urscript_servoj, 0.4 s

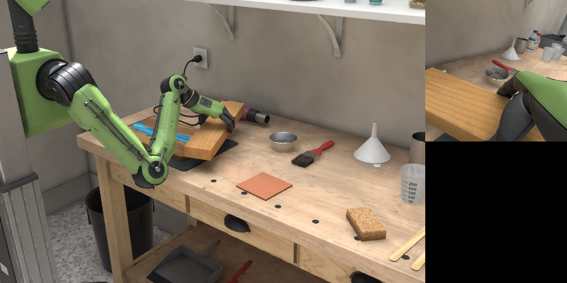R joints 19 27 128 -108 71, 518 -319 91, 40 13 -91, 45 -89 7, 85, tips 15 -5 124, 21 97 127, 4 93 126, -13 94 121. Torso joints 664. Camera -652 -1380 739, 67 62 -41, 67 -74 -4
servoj([0.3259, 0.4787, 2.2327, -1.8834, 1.2424])
rq_move(30)
set_thumb([0.015, -0.005, 0.124])
set_index([0.021, 0.097, 0.127])
set_middle([0.004, 0.093, 0.126])
set_ring([-0.013, 0.094, 0.121])
set_torso([0.664])

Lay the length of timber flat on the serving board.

servoj([0.2920, 0.3553, 2.3226, -1.7874, 1.0384])
rq_move(70)
set_thumb([0.017, 0.030, 0.124])
set_index([0.020, 0.077, 0.129])
set_middle([0.005, 0.075, 0.123])
set_ring([-0.013, 0.093, 0.122])
